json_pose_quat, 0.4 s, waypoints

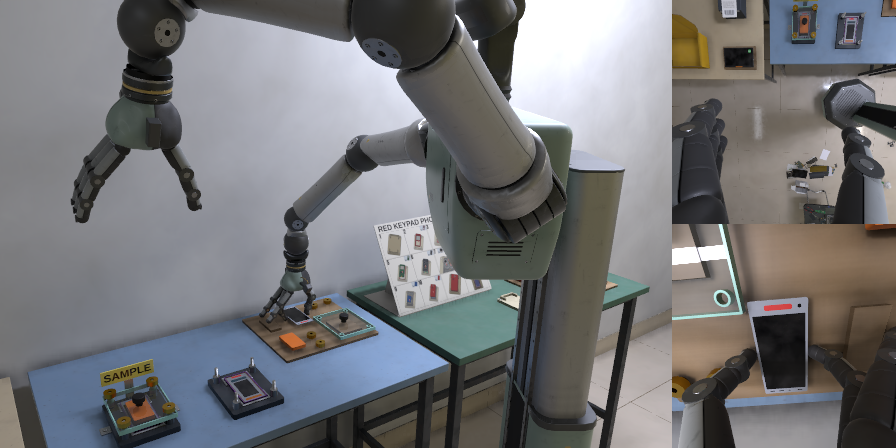R 432 -606 806, 1 0 -100, 84 54 1, 57, tips 0 -40 145, 23 102 129, 0 34 147, -23 102 129. L 591 257 1387, 20 -17 -97, -87 -49 -9, 126, tips 0 76 145, 23 -74 147, 0 -74 147, -23 -74 147. Base. Camera 336 1012 1588, -2 -96 -29, -100 1 1
{"right": {"position": [0.432, -0.606, 0.806], "rotation": [0.006, 0.481, 0.876, 0.004], "gripper": 0.057, "thumb": [0.000, -0.040, 0.145], "index": [0.023, 0.102, 0.129], "middle": [0.000, 0.034, 0.147], "ring": [-0.023, 0.102, 0.129]}, "left": {"position": [0.591, 0.257, 1.387], "rotation": [0.022, 0.852, -0.506, 0.128], "gripper": 0.126, "thumb": [0.000, 0.076, 0.145], "index": [0.023, -0.074, 0.147], "middle": [0.000, -0.074, 0.147], "ring": [-0.023, -0.074, 0.147]}, "base": [0.000, 0.000, 0.000]}

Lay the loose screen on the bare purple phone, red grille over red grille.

{"right": {"position": [0.433, -0.605, 0.804], "rotation": [0.008, 0.481, 0.877, 0.007], "gripper": 0.037, "thumb": [0.000, -0.027, 0.144], "index": [0.023, 0.094, 0.136], "middle": [0.000, 0.021, 0.144], "ring": [-0.023, 0.094, 0.136]}, "left": {"rotation": [0.022, 0.853, -0.506, 0.127]}}
